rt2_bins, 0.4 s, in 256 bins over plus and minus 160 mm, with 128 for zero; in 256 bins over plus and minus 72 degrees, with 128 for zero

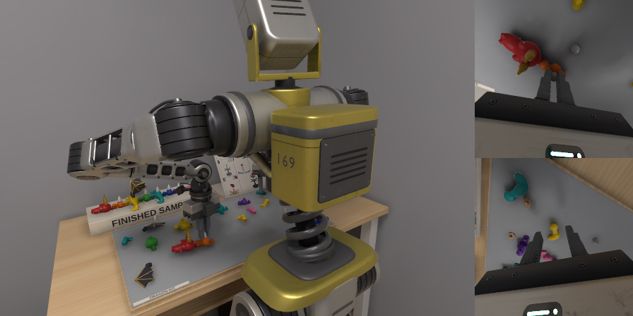R 445 -250 70, 0 0 -100, -79 -61 0, 43. L 310 100 57, 0 1 -100, 26 -97 -1, 11. Base. Camera -405 377 516, 83 -48 -27, -51 -86 -4

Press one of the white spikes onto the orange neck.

0 128 128 128 128 128 128 156 128 128 121 128 128 128 166 128 128 128
